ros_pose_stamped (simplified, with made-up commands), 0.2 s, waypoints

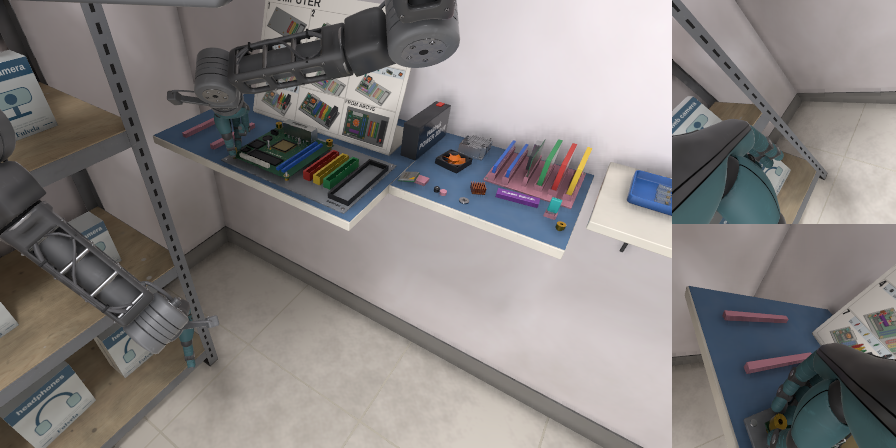R 392 80 912, 0 0 -100, 98 21 0, 14, tips 15 32 124, 24 64 126, 6 59 125, -10 40 66. L 76 111 632, -1 0 -100, -88 -48 1, 96, tips 15 12 123, 21 -106 124, 4 -106 125, -13 -107 122. Camera -372 -267 1364, 76 11 -64, 15 -99 0
right_pose: {position: {x: 0.3918, y: 0.0796, z: 0.9116}, orientation: {x: -0.628, y: -0.778, z: -0.002, w: 0.001}}
right_gripper: {position: 0.0144}
right_thumb: {thumb_x: 0.0151, thumb_y: 0.0322, thumb_z: 0.1243}
right_index: {index_x: 0.0239, index_y: 0.0640, index_z: 0.1258}
right_middle: {middle_x: 0.0065, middle_y: 0.0592, middle_z: 0.1248}
right_ring: {ring_x: -0.0099, ring_y: 0.0404, ring_z: 0.0661}
left_pose: {position: {x: 0.0755, y: 0.1109, z: 0.6318}, orientation: {x: 0.860, y: -0.510, z: -0.004, w: 0.001}}
left_gripper: {position: 0.0960}
left_thumb: {thumb_x: 0.0150, thumb_y: 0.0120, thumb_z: 0.1231}
left_index: {index_x: 0.0211, index_y: -0.1057, index_z: 0.1242}
left_middle: {middle_x: 0.0040, middle_y: -0.1062, middle_z: 0.1253}
left_ring: {ring_x: -0.0126, ring_y: -0.1069, ring_z: 0.1215}

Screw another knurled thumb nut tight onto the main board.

right_pose: {position: {x: 0.3910, y: 0.0799, z: 0.9114}, orientation: {x: -0.753, y: -0.657, z: -0.002, w: 0.001}}
right_gripper: {position: 0.0000}
right_thumb: {thumb_x: 0.0185, thumb_y: 0.0617, thumb_z: 0.1117}
right_index: {index_x: 0.0214, index_y: 0.0484, index_z: 0.1205}
right_middle: {middle_x: 0.0055, middle_y: 0.0465, middle_z: 0.1187}
right_ring: {ring_x: -0.0099, ring_y: 0.0404, ring_z: 0.0637}
left_pose: {position: {x: 0.0748, y: 0.1114, z: 0.6319}, orientation: {x: 0.860, y: -0.510, z: -0.004, w: 0.001}}
